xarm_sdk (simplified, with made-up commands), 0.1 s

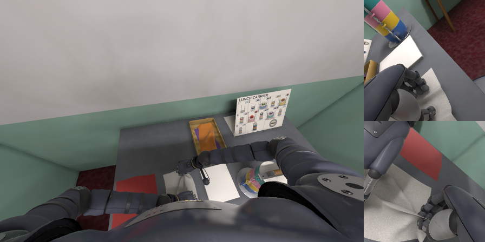R 290 -48 39, 0 3 -100, 2 100 3, 0, tips 15 42 123, 20 55 125, 5 56 124, -12 52 122, -28 54 109. L 132 -45 16, 0 -5 -100, 0 100 -5, 31, tips 15 -24 124, 21 -69 125, 4 -70 125, -13 -68 122, -28 -70 109. Base. Head -9 54. Camera 121 -10 831, 58 -9 -81, -15 -99 0
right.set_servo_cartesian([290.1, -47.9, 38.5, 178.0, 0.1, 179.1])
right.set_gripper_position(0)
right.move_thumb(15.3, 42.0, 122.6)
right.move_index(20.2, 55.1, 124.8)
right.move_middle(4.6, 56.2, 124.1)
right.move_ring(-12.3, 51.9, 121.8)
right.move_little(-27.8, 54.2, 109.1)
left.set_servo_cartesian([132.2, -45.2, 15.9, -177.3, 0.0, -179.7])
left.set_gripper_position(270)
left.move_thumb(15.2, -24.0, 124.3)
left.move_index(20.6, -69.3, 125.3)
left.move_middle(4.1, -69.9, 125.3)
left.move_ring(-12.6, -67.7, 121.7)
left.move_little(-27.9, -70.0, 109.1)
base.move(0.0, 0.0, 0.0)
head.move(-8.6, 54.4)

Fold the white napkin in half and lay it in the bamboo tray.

right.set_servo_cartesian([290.2, -47.9, 33.4, 178.0, 0.1, 179.1])
right.move_thumb(16.3, 53.7, 117.4)
right.move_index(20.0, 48.0, 121.9)
right.move_middle(4.7, 53.8, 123.1)
right.move_ring(-12.4, 51.9, 121.8)
right.move_little(-27.7, 54.2, 109.1)
left.set_servo_cartesian([132.1, -46.4, 13.9, -176.3, -0.2, -179.7])
left.set_gripper_position(102)
left.move_thumb(16.2, -40.0, 120.3)
left.move_index(20.6, -61.3, 123.3)
left.move_middle(4.1, -65.9, 124.3)
left.move_ring(-12.6, -65.1, 121.7)
left.move_little(-27.7, -66.8, 109.1)
head.move(-8.6, 54.3)
